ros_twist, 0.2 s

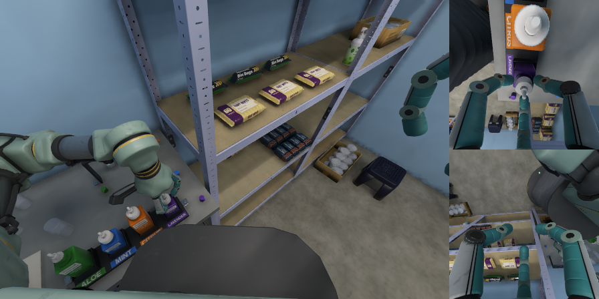R 228 -220 1315, 0 0 -100, -8 100 0, 45, tips 0 -31 147, 26 15 146, -26 15 146. L 329 188 952, 0 0 -100, 27 96 0, 39, tips 0 27 147, 24 -14 146, -24 -14 147. Base. Camera 102 3 1442, 65 2 -76, 4 -100 0

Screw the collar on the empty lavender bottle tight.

right_twist: {linear: {x: 0.000, y: 0.000, z: 0.000}, angular: {x: 0.00, y: 0.00, z: 0.00}}
right_gripper: {position: 0.045}
right_thumb: {thumb_x: 0.000, thumb_y: 0.000, thumb_z: 0.000}
right_index: {index_x: 0.000, index_y: 0.000, index_z: 0.000}
right_middle: {middle_x: 0.000, middle_y: 0.000, middle_z: 0.000}
left_twist: {linear: {x: -0.004, y: 0.001, z: 0.001}, angular: {x: 0.01, y: 0.00, z: 1.77}}
left_gripper: {position: 0.022}
left_thumb: {thumb_x: 0.000, thumb_y: -0.014, thumb_z: -0.007}
left_index: {index_x: -0.023, index_y: 0.013, index_z: -0.010}
left_middle: {middle_x: 0.021, middle_y: 0.013, middle_z: -0.010}
cmd_vel: {linear: {x: 0.000, y: 0.000}, angular: {z: 0.00}}
